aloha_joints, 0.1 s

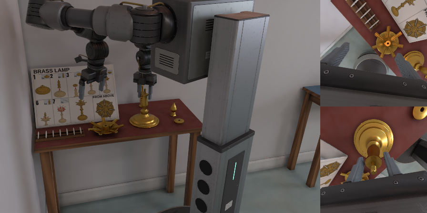R joints 84 6 -118 97 -62 -9 63, 447 -69 850, 0 0 -100, -89 -46 0, 46. L joints 93 33 -115 125 -72 -25 14, 456 235 943, 24 4 -97, 22 -98 2, 110. Torso joints 817. Base. Camera -706 910 1496, 66 -62 -42, -67 -74 4
[1.626, 0.567, -2.001, 2.183, -1.256, -0.433, 0.239, 1.00, 1.468, 0.109, -2.067, 1.691, -1.077, -0.162, 1.095, 0.42, 0.817, 0.000, 0.000, 0.000]

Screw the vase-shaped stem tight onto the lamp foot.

[1.626, 0.567, -2.001, 2.184, -1.256, -0.433, 0.240, 1.00, 1.469, 0.109, -2.066, 1.692, -1.079, -0.161, 1.096, 0.06, 0.817, 0.000, 0.000, 0.000]
